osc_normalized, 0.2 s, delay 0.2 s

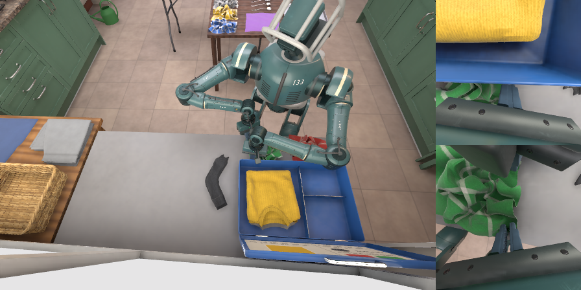R 283 -67 796, 17 18 -97, 73 -68 0, 8. L 388 -5 794, 10 2 -99, 21 -98 0, 0. Base. Camera 804 50 1725, -39 -24 -89, -43 90 -5

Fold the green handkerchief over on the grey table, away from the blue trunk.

[-0.005, 0.001, 0.001, 0.000, 0.000, 0.000, 0.97, 0.000, 0.000, 0.000, 0.000, 0.000, 0.000, 0.99, 0.000, 0.000, 0.000]
